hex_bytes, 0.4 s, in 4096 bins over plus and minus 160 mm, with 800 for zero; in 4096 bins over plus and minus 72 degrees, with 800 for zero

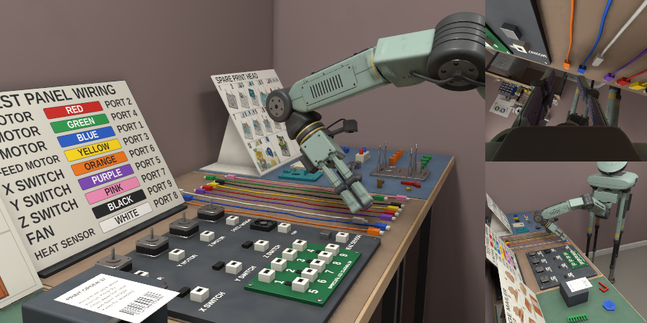R 224 290 973, 53 69 -49, 41 30 86, 40. Base. Camera 1199, 0 22 98, 100 0 0

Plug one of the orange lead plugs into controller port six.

81E80B81580B7E580AD91800800800
